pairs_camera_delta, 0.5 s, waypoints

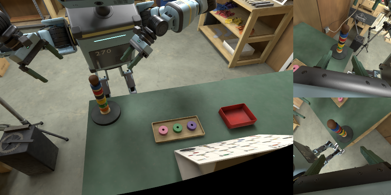R -376 -119 636, 45 52 73, -25 86 -45, 110. L -90 -159 729, -66 72 21, -51 -63 58, 62. Camera 709, -3 -66 -75

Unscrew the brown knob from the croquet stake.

R: position x=+125 y=-3 z=-3 rotation rx=-0.7 ry=-8.6 rz=+11.2 | L: position x=+0 y=+0 z=+0
